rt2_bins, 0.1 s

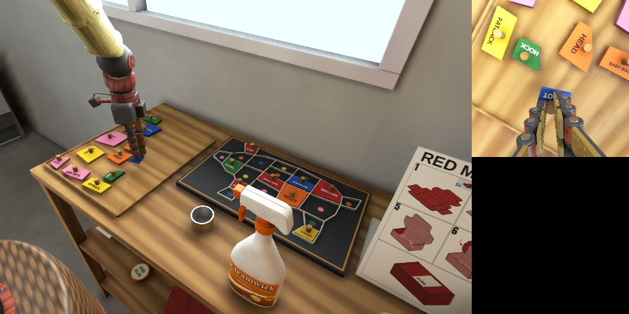R 466 344 939, 1 1 -100, 66 75 1, 10. Base. Camera 216 -310 1450, 57 54 -63, 72 -69 6

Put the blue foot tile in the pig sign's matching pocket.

0 138 110 129 128 128 150 255 128 128 128
